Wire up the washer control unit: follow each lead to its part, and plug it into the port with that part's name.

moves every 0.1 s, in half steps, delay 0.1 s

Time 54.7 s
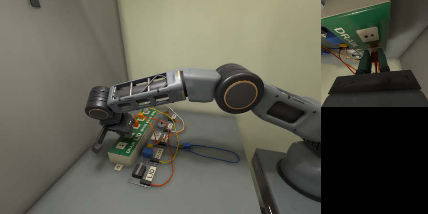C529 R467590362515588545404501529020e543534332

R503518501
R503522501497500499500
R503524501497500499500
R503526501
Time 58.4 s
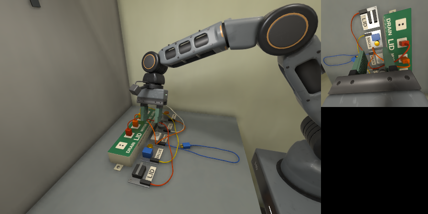C529 R492575359486589456406502534041e570505345

R560514508459536525500
R559516506463542523500
R560518503466546522500
R560520503471550522500
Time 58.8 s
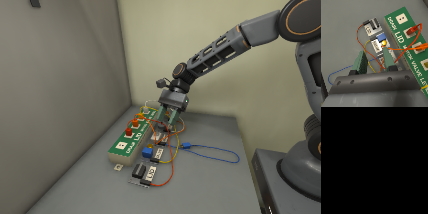C529 R505578361456568441419499559041e583499348

R562522503476554519500
R561528501481554516500
R555540499488552513500
R550552497493548508500
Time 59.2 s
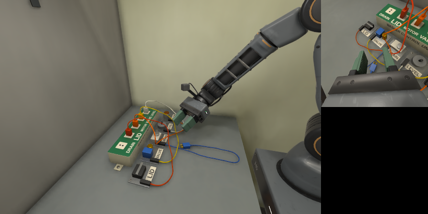C529 R518583361427550455448501585041e593494345

R532560497497532504500
R514560497501516502500
R502544499501506502500
R499522498
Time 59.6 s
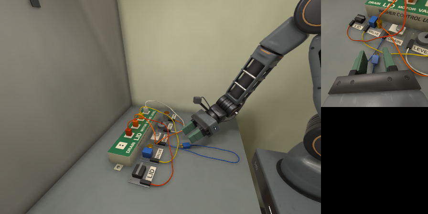C529 R524596360417548470467501594041e593495347

R499506498
R500502500
hold
hold
hold
